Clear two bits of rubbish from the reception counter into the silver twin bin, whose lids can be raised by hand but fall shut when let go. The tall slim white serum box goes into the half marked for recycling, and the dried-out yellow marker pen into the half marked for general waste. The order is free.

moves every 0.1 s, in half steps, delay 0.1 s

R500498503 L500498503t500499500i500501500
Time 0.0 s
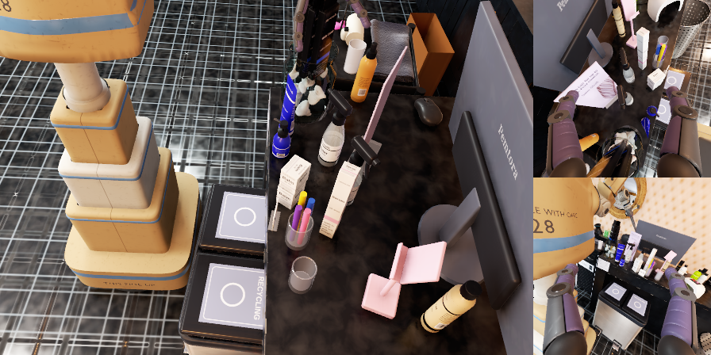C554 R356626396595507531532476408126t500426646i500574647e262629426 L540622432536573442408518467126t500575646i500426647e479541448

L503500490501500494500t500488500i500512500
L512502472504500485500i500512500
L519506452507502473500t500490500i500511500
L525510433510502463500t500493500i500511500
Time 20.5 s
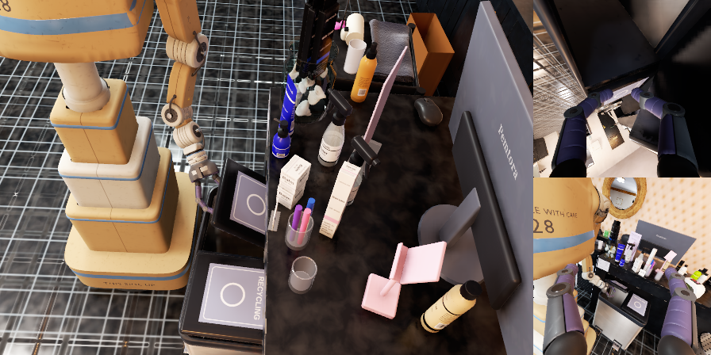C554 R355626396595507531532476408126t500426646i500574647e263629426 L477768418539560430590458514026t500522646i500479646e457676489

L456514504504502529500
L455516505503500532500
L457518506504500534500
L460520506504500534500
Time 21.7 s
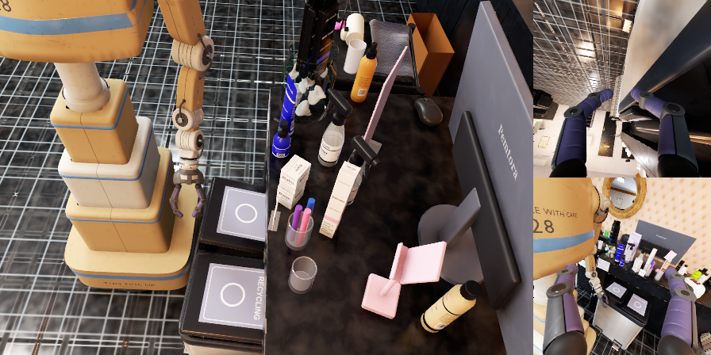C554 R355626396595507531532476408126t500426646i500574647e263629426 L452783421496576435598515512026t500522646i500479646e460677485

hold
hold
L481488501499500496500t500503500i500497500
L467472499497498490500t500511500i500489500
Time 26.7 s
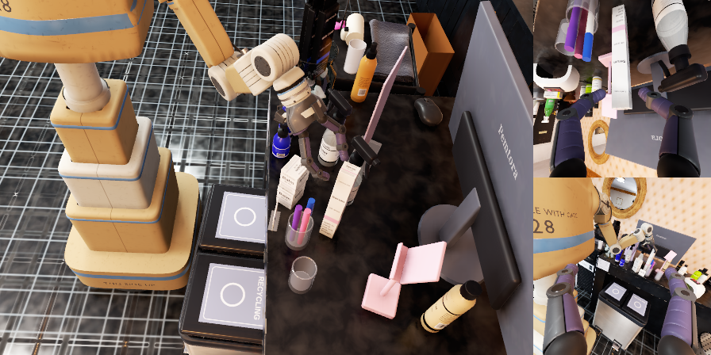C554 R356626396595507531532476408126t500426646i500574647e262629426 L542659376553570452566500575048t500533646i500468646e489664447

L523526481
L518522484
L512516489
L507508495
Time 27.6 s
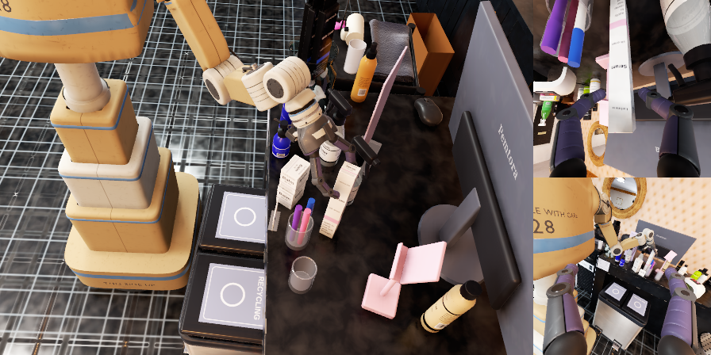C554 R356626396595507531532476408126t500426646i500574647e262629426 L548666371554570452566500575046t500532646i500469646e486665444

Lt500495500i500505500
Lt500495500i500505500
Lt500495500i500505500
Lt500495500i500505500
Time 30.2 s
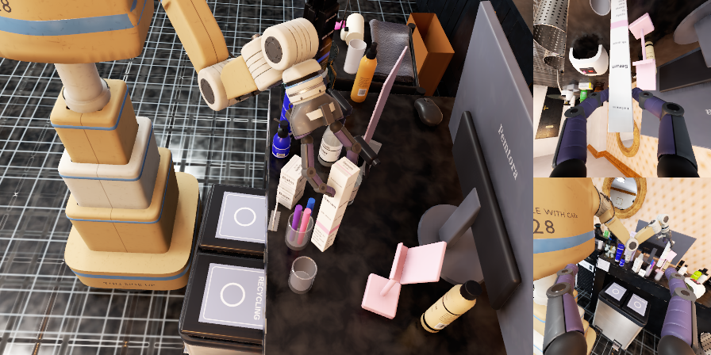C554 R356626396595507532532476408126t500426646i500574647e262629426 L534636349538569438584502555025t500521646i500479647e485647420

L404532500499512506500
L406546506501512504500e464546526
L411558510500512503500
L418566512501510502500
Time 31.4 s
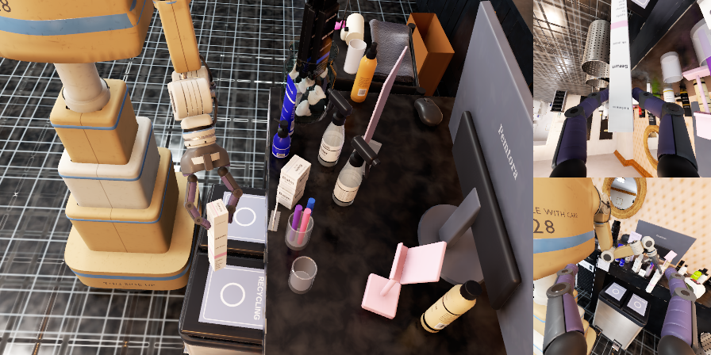C554 R355626396595507532532476408126t500426646i500574647e262629426 L483677354520572433594505534025t500521646i500479647e464674448

L438582517500510500500
L441582518501508502500
L441582518501508502500e493506535
L441582518501510502500e483506527
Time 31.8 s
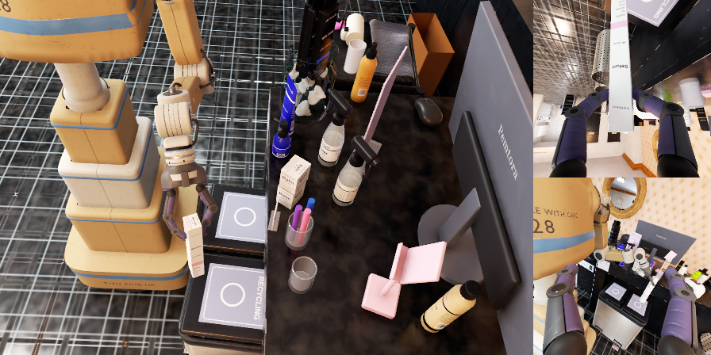C554 R355626396595507532532476408126t500426646i500574647e262629426 L470696357516572432596505528025t500521646i500479647e465677460

L438582517501510502500e479506522
L438582517503510500500
L438582517504508502500
L438582517502508503500
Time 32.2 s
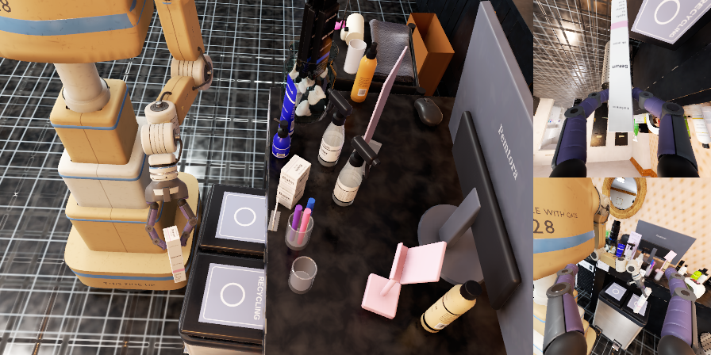C554 R355626396595507531532476408126t500426646i500574647e262629426 L456715360511573433598505521025t500521646i500479647e462678466

L440580516501510502500
L444572515501508502500
L453564514502508503500
L465546510
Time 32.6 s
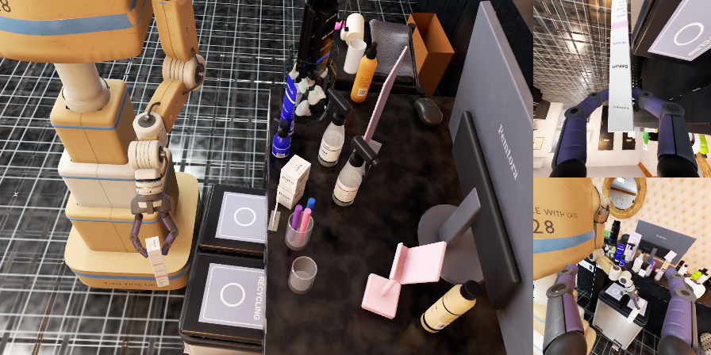C554 R355626396595507531532476408126t500426646i500574647e262629426 L443733363506574433599506515025t500521646i500479647e456679467

L476530507501504502500
L488514504
hold
hold
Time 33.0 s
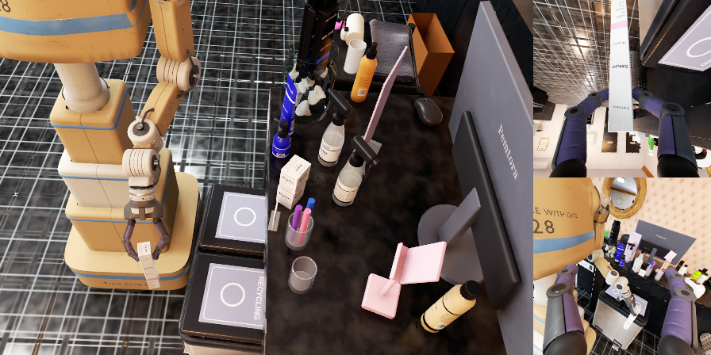C554 R355626396595507531532476408126t500426646i500574647e262629426 L437741365503575434599507512025t500521646i500479647e454679466

L502496503
hold
R502506503e505512497 L501506502e502508496
R502520503e509532496 L501520502e513522491
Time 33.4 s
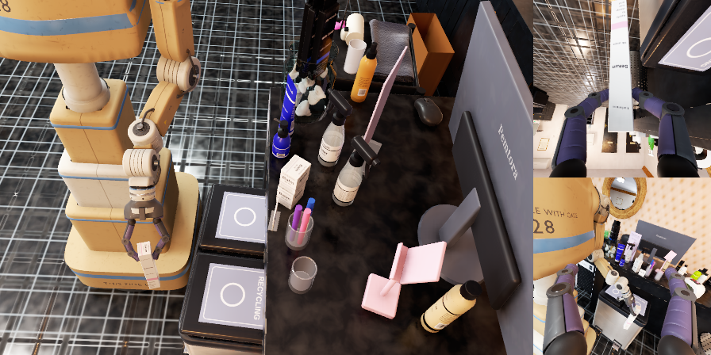C554 R355626396595507531532476408126t500426646i500574647e262629426 L437741365503575434599507512025t500521646i500479647e454679466

R502536503e513548493 L501536502e521536488
R501546502e511554495 L501548502e521540488
R501548502e509552496 L501548502e516540488
R502544503e509550496 L501544502e515540490
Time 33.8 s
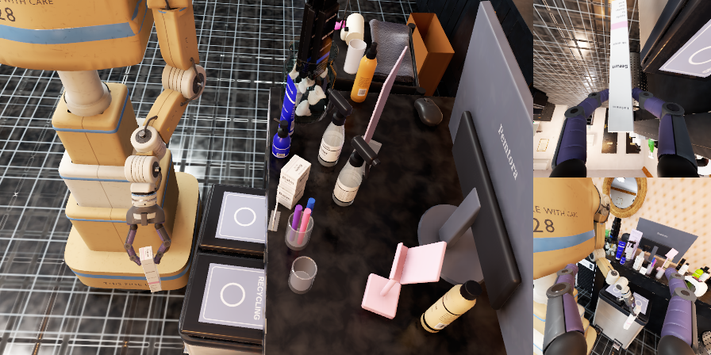C554 R355633396595507531532476408126t500426646i500574647e264638425 L437749365503575434599507512025t500521646i500479647e457685465

R502542503e507548495 L501540502e513540491
R501540504e507546495 L501538502e511540492
R501536504e507546495 L501536502e510540493
R502534503e508544494 L501534502e511538492
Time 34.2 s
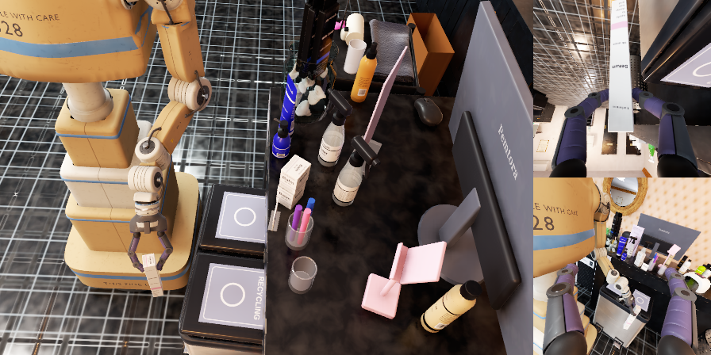C554 R355644396595507531532476408126t500426646i500574647e265649425 L437759365503575434599507512025t500521646i500479647e460694463

R502532503e507544493 L500532503e514538492
R502522503e507538493 L501520502e517534493
Re507520493 Le513518493
hold
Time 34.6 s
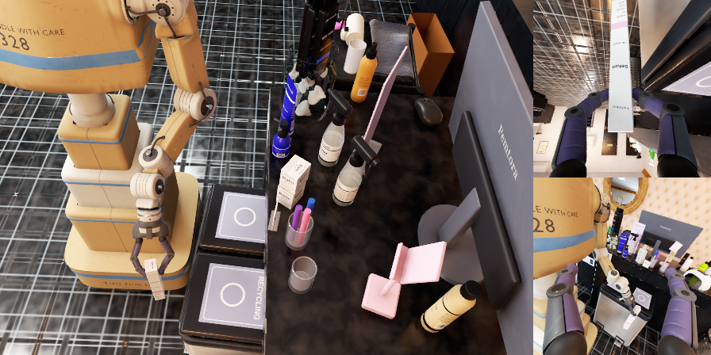C554 R355651396595507531532476408126t500426646i500574647e267659424 L437766365503575434599507512025t500521646i500479647e463702462

L501498502
hold
hold
L504522502
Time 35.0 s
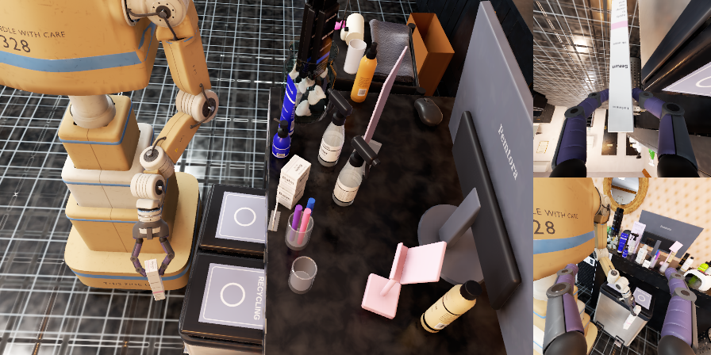C554 R355650396595507531532476408126t500426646i500574647e267660424 L438766365503575434599507512025t500521646i500479647e464702462

L508546501
L512568499
L514580500
L514578500
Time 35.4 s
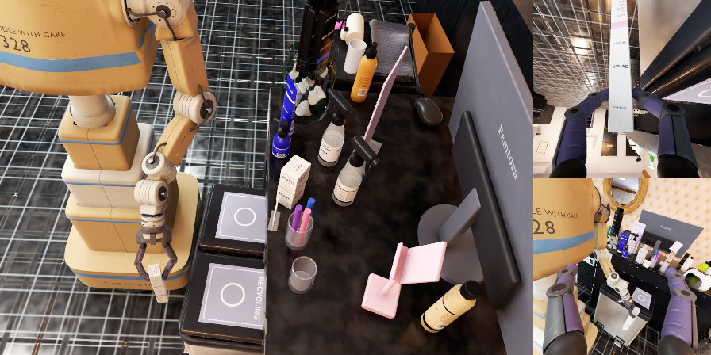C554 R355651396595507531532476408126t500426646i500574647e267660424 L439775364503575434599507512025t500521646i500479647e462702459

L514564500
L517542500
L520524500
L526510501502498499500
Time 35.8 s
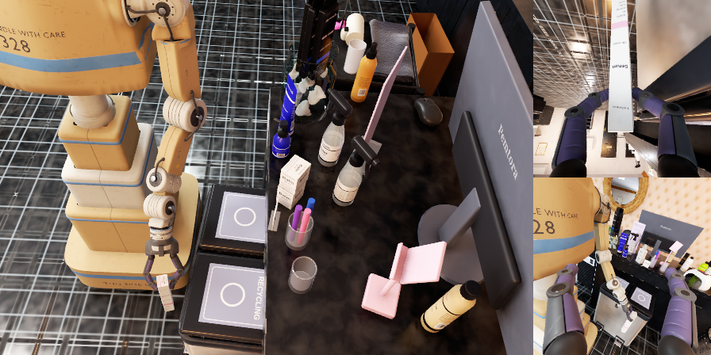C554 R355651396595507531532476408126t500426646i500574647e267660424 L442789364503575434599507512025t500521646i500479647e456701452

L527502500
L524500500
L522498499
L514496500
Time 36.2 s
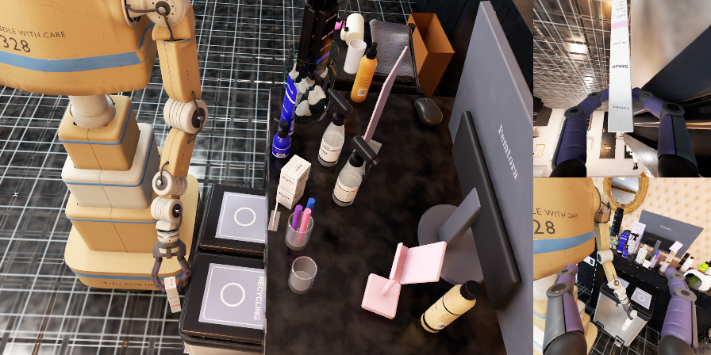C554 R355651396595507531532476408126t500426646i500574647e267660424 L447791363504575434599507513025t500521646i500479647e458701450

L513496501500500500500
hold
L512498499
hold
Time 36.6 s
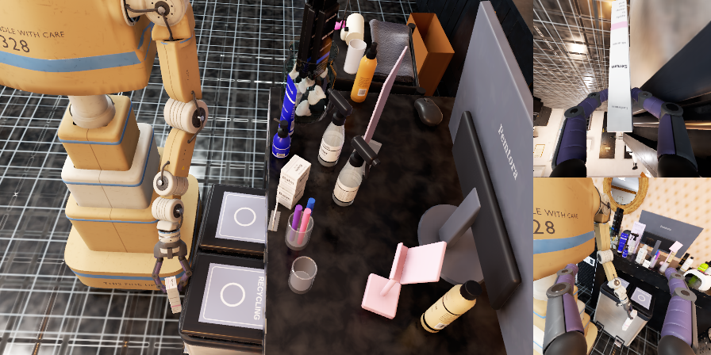C554 R355651396595507531532476408126t500426646i500574647e267660424 L447791363504575434599507513025t500520646i500478647e458701450

hold
L512488499
L512476499
L513464501
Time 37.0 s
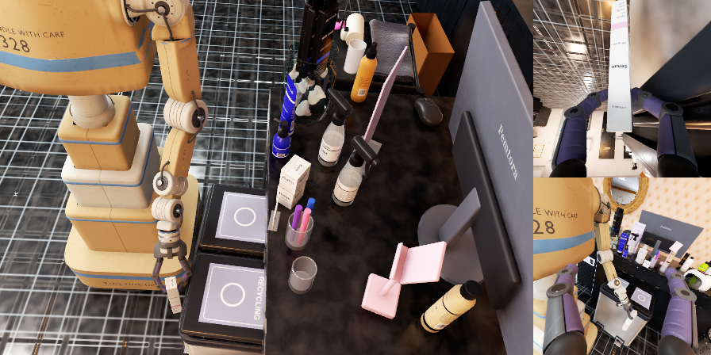C554 R355651396595507532532476408126t500426646i500574647e267660424 L448791363504575434599506514025t500520646i500478647e458701450

L514456500
L517448500501502504500
L519442499501502509500
L522436499501502512500
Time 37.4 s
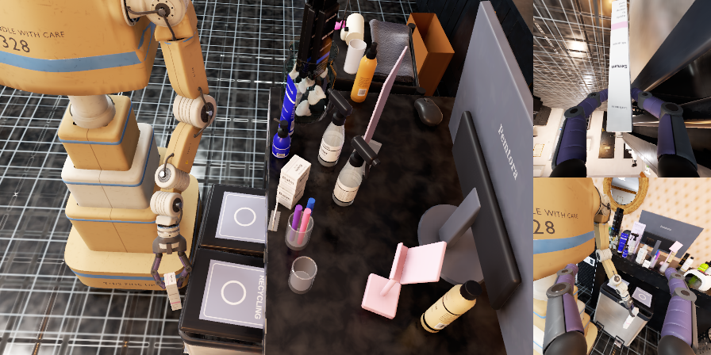C554 R355651396595507532532476408126t500426646i500574647e267660424 L448782363504575434599507514025t500520646i500478647e464701456

L524434500501502512500
L526436499501502512500
L530436498499502513500
L533438498500504514500
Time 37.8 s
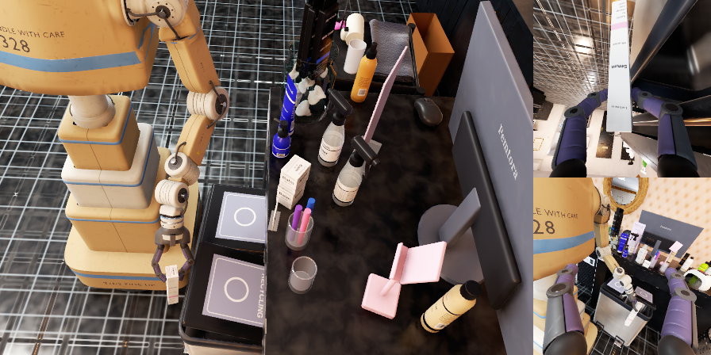C554 R355651396595507532532476408126t500426646i500574647e267660424 L451769363498576435598514515025t500520646i500478647e473700462

L535440497500504514500
L538442498500502514500
L539444496502502513500
L542444497502502513500
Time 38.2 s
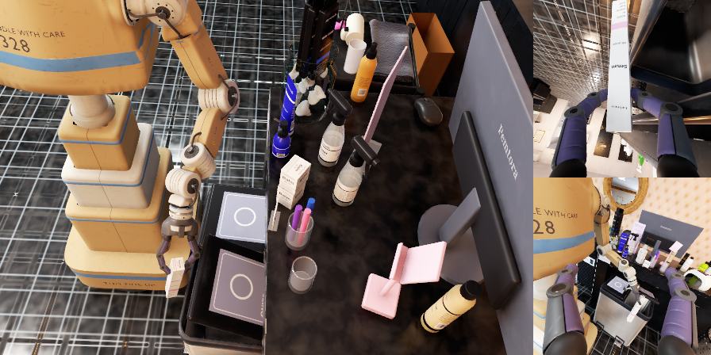C554 R355651396595507532532476408126t500426646i500574647e267660424 L456755362491576436596523514025t500519646i500478647e480698464

L545446497500502514500
L546450496500504514500
L549450497500504514500
L551456496
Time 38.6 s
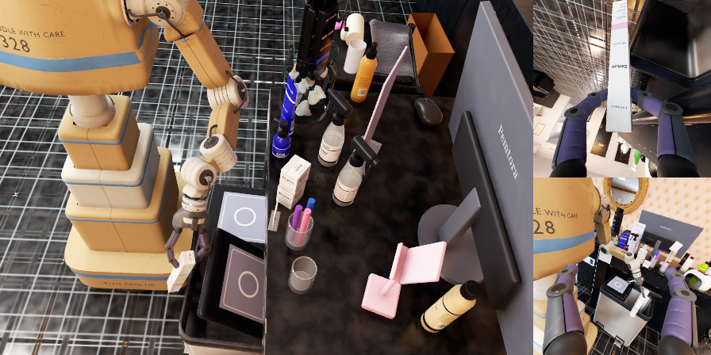C554 R355651396595507532532476408126t500426646i500574647e267660424 L463743362485576437594531515025t500519646i500478647e486695462

L551462496
L545474497498502494500e519488492
L538488498497502482500
L524504500496504474500t500495498i500513495
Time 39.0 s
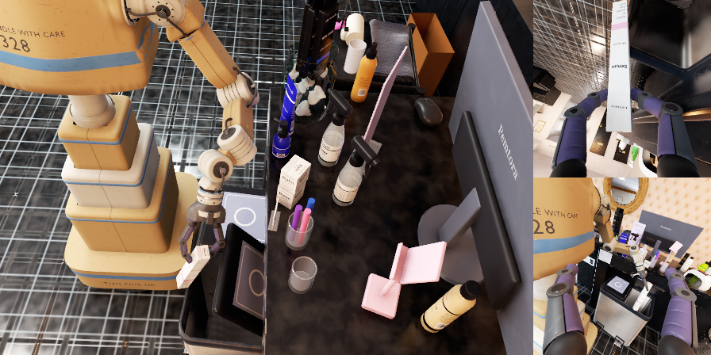C554 R355651396595507532532476408126t500426646i500574647e267660424 L472734361485576436594530515025t500520646i500478647e492691460

L516512498496502471500
L512516499496502471500
L510516500495502472500
L510518500493502470500
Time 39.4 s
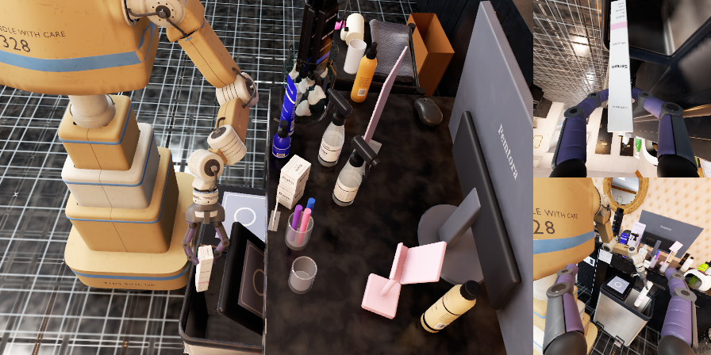C554 R355651396595507531532476408126t500426646i500574647e267660424 L475735360502576435599509514025t500520646i500479647e492691461

L508518501495502472500
L507520503496500471500
L505520504495500469500
L505520504495500469500
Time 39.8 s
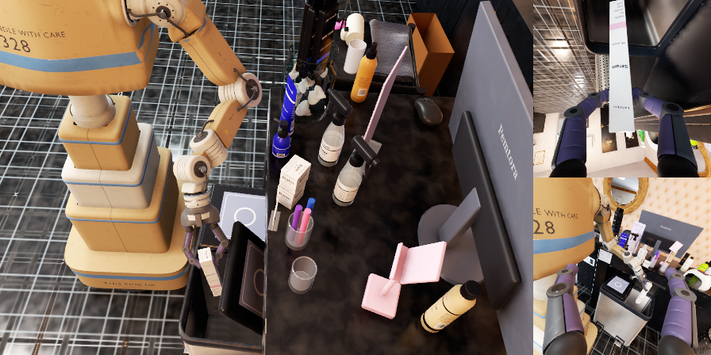C554 R355651396595507532532476408126t500426646i500574647e267660424 L476738360519572433598486513025t500521646i500479646e494690460

L508518504496500471500
L505512504496502474500
L503506505495502476500
L501504504496500481500
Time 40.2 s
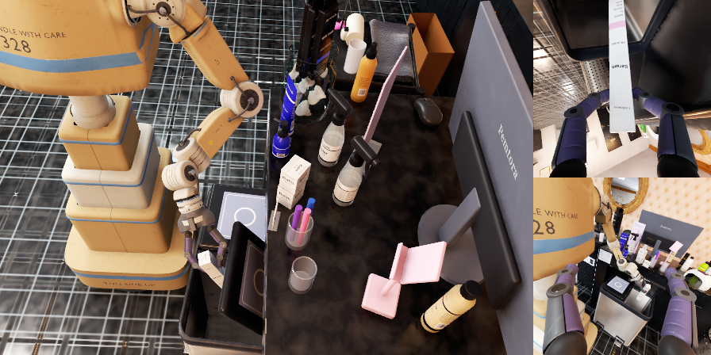C554 R356651396595507532532476408126t500426646i500574647e267660424 L478742360534564431593465513025t500521646i500479646e494688452

L500502503498498484500
L501500502
L498498501499500496500
L500498503
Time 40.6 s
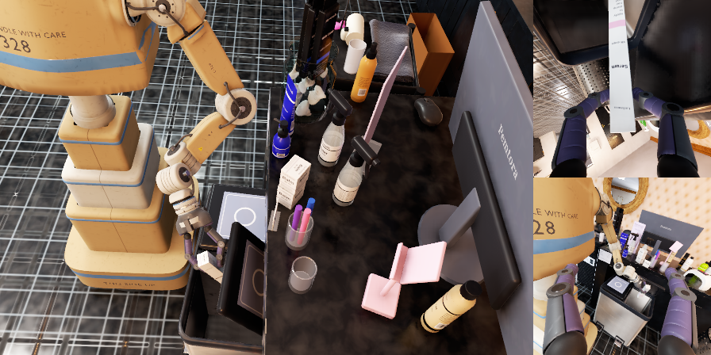C554 R355651396595507531532476408126t500426646i500574647e267660424 L478743360541559430588455514025t500521646i500480646e491689448

hold
hold
hold
L501496502t500492497i500511497
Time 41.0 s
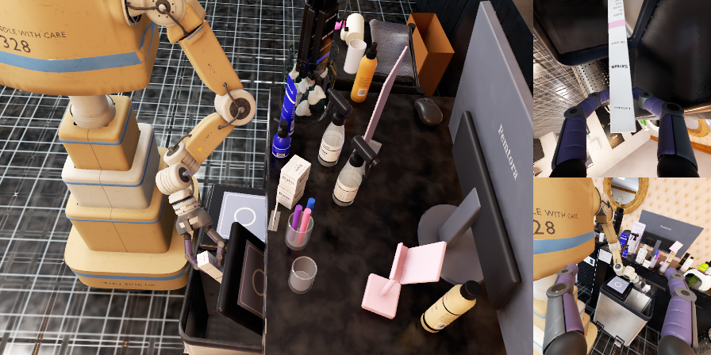C554 R355651396595507531532476408126t500426646i500574647e267660424 L478743360541558430588454514025t500521646i500480646e490689448

hold
hold
hold
L494512502
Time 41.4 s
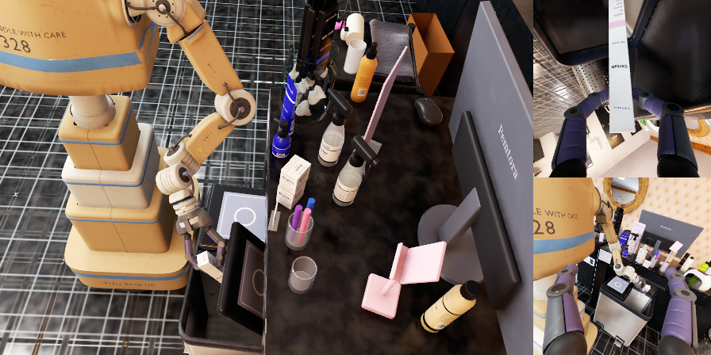C554 R355651396595507532532476408126t500426646i500574647e267660424 L479743360541558430588454514025t500521646i500479646e490689448

L486530505
L482542506
L481548504
L481550504
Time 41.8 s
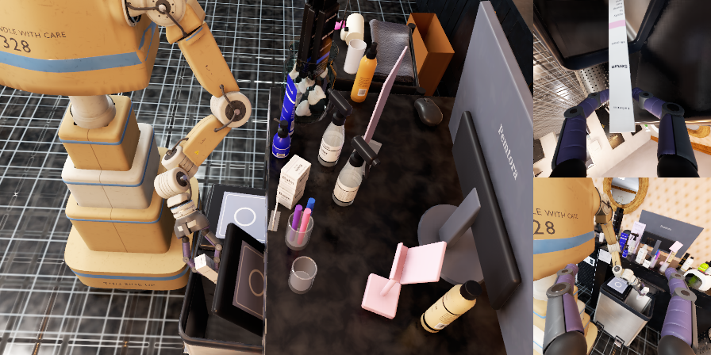C554 R355651396595507532532476408126t500426646i500574647e267660424 L476749360542558430588454514025t500521646i500479646e486692448

L483550504
L489548505
L492548503t500494498i500509497
L494540502t500498499i500503499
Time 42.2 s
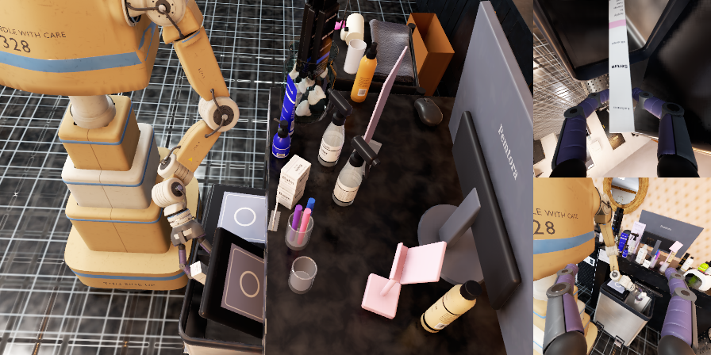C554 R355651396595507531532476408126t500426646i500574647e267660424 L473761360542558430588454514025t500521646i500479646e479695448

L497526502t500501500i500499500
L500512503t500503500i500497500
Lt500505500i500495500
L501498502t500506500i500495500
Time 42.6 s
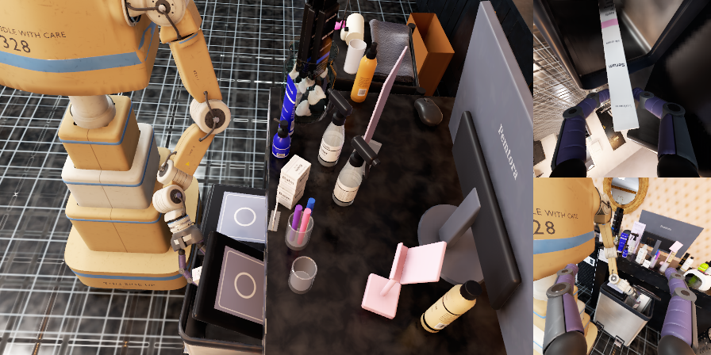C554 R355651396595507531532476408126t500426646i500574647e267660424 L472768361542558430588454514029t500523646i500477646e474697448

L501498502t500506500
L498498501
L498498501t500503500
hold
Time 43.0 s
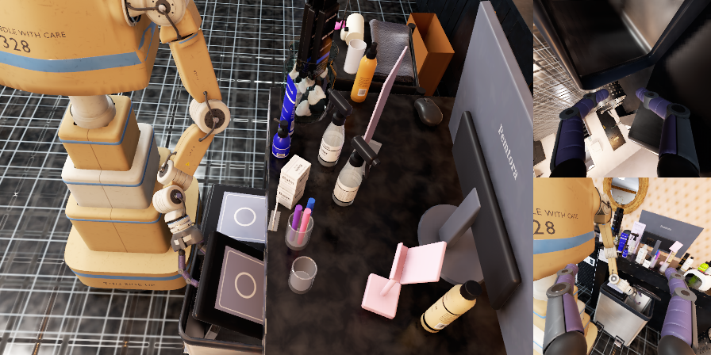C554 R355651396595507532532476408126t500426646i500574647e267660424 L472768360541558430588454514041t500529646i500472647e473697447

hold
Lt500499500
hold
hold
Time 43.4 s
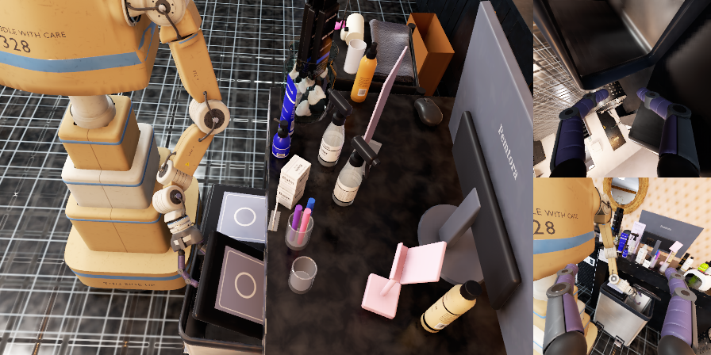C554 R355651396595507532532476408126t500426646i500574647e267660424 L472768360541558430588454514042t500530646i500472647e473697447

L490502503500500507500t500499500
L476506505502500516500
L465508506502500523500
L457510506503500528500
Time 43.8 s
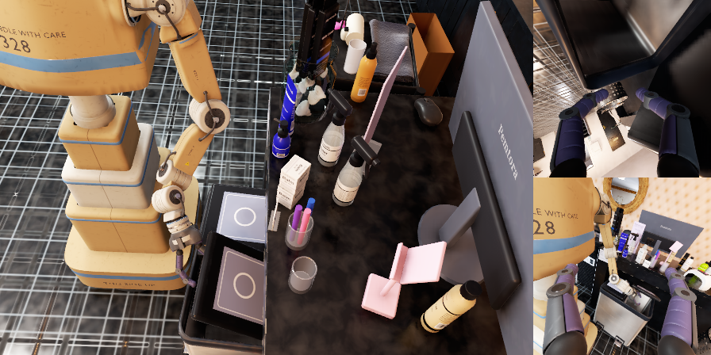C554 R355651396595507532532476408126t500426646i500574647e267660424 L469769361538561430590459514040t500529646i500472647e473697448

L453512507503500532500t500499500
L453514507503502532500
L457516506504502534500
L462520505504500534500i500501500
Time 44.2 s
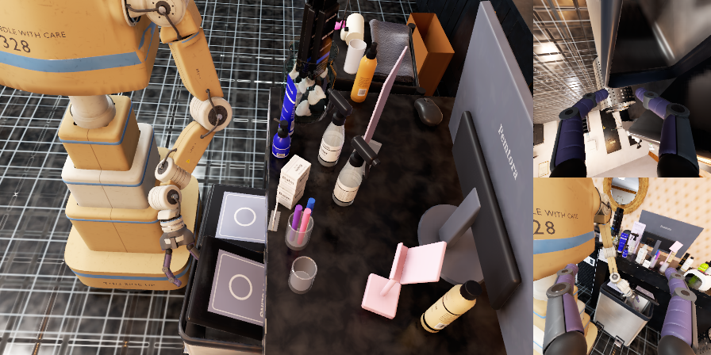C554 R355651396595507532532476408126t500426646i500574647e267660424 L459773362524569432597480514039t500528646i500472647e474698451

L469522505503500532500
L472526505503502532500
L474528504505502531500t500501499
L474526504504500526500
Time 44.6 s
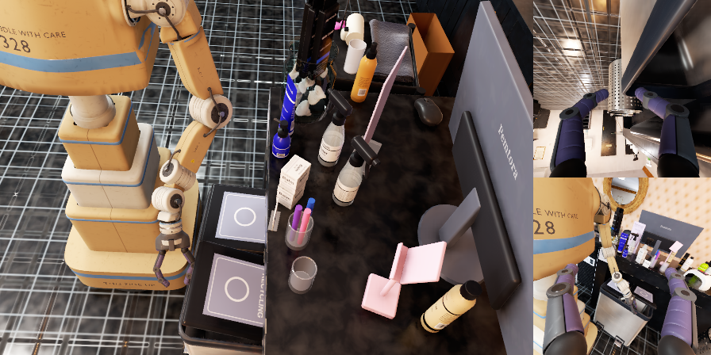C554 R355651396595507532532476408126t500426646i500574647e267660424 L451778363506574433599503513038t500528646i500472647e474698453

L471520504502500516500t500501500
L467510506
L461496508499502496500
L456484507500500490500t500506500i500493500
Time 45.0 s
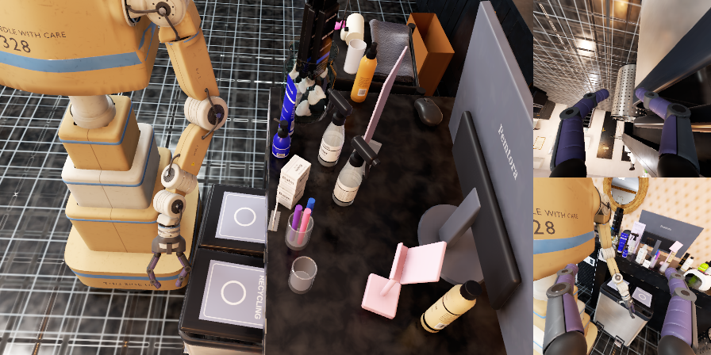C554 R355651396595507531532476408126t500426646i500574647e267660424 L445783363497576435598516513039t500529646i500473647e470699452

L457458506499500491500t500518500i500481500
L460432506499500491500t500529500i500470500
L466416507t500535500i500464500
L470410507t500528500i500472500
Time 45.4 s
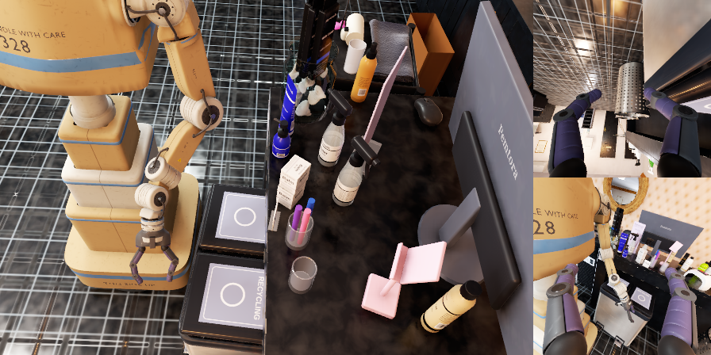C554 R355651396595507532532476408126t500426646i500574647e267660424 L435775365501576434599509513074t500546646i500456647e468700453

L476420505499500498500i500482499
L478430504499500496500
L485446503t500502500
L490462503
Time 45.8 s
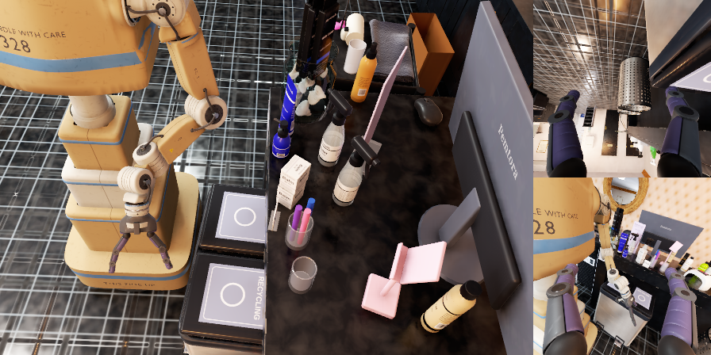C554 R355651396595507532532476408126t500426646i500574647e267660424 L430758366503575434599507513126t500574646i500426647e470700453

L496480501
Lt500499500
hold
hold
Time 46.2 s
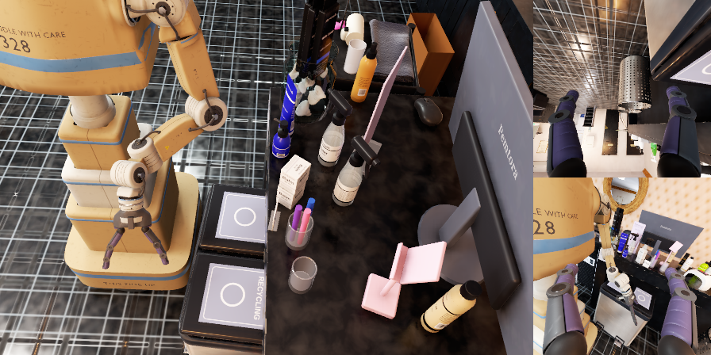C554 R355651396595507532532476408126t500426646i500574647e267660424 L428754366503575434599507513126t500575646i500426647e471699452

hold
hold
hold
hold
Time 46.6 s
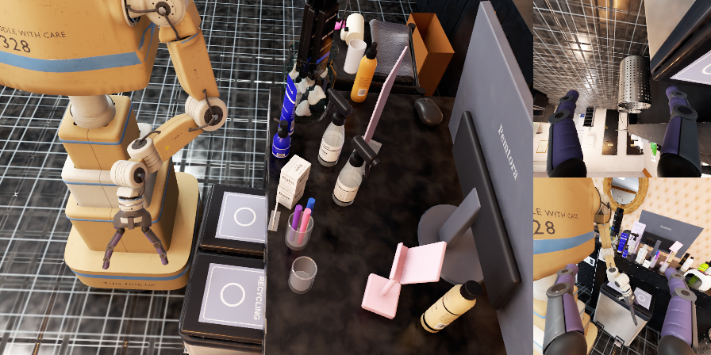C554 R355651396595507532532476408126t500426646i500574647e267660424 L428754366503575434599507513126t500574646i500426647e471699452

hold
hold
hold
hold
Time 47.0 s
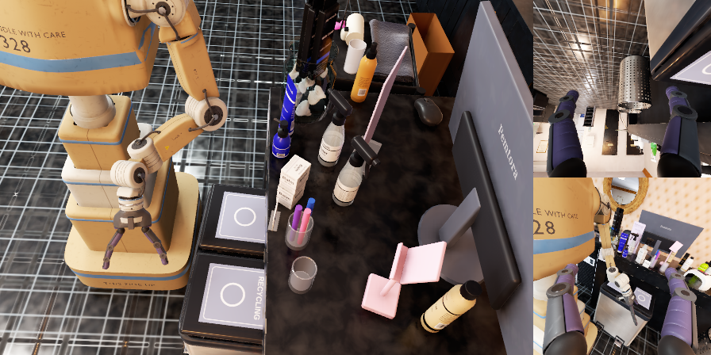C554 R355651396595507532532476408126t500426646i500574647e267660424 L428754366503575434599507513126t500574646i500426647e471699452

done
